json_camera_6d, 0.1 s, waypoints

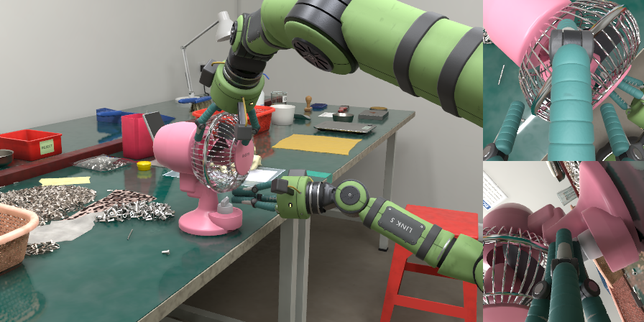R -7 72 1064, -94 0 33, 9 96 26, 5. L -38 -60 980, -26 56 78, 79 -35 51, 89. Camera 393, 1 -97 -24
{"right": {"position": [-0.007, 0.072, 1.064], "rotation": [0.315, -0.275, 0.908, 0.092, 0.961, 0.259], "gripper": 0.005}, "left": {"position": [-0.038, -0.060, 0.980], "rotation": [-0.562, -0.749, 0.352, 0.786, -0.349, 0.511], "gripper": 0.089}}

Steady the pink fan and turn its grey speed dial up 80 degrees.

{"right": {"position": [0.014, 0.074, 1.060], "rotation": [0.309, -0.286, 0.907, 0.098, 0.958, 0.269], "gripper": 0.008}, "left": {"position": [-0.037, -0.057, 0.983], "rotation": [-0.561, -0.749, 0.353, 0.786, -0.348, 0.510], "gripper": 0.102}}
